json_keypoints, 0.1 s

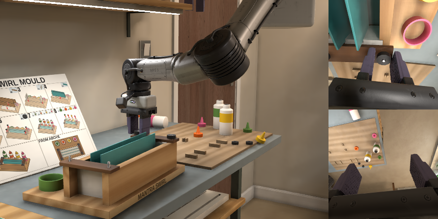R 250 -500 516, 0 0 -100, -49 -87 0, 94. L 430 229 121, 0 0 -100, 84 -54 0, 31. Base. Camera 307 1485 388, 4 -99 -16, -100 -4 0
{"right": {"points": [249.7, -499.9, 635.9, 277.5, -450.5, 515.8, 221.6, -549.9, 516.0]}, "left": {"points": [429.7, 229.9, 240.6, 451.1, 215.7, 120.7, 408.3, 243.3, 120.6]}, "base": [0.0, 0.0, 0.000]}

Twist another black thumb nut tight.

{"right": {"points": [249.8, -499.9, 636.1, 277.6, -450.5, 516.0, 221.8, -549.9, 516.3]}, "left": {"points": [430.6, 229.8, 241.4, 445.1, 220.6, 121.4, 416.1, 238.2, 121.4]}, "base": [-0.1, -0.2, 0.000]}
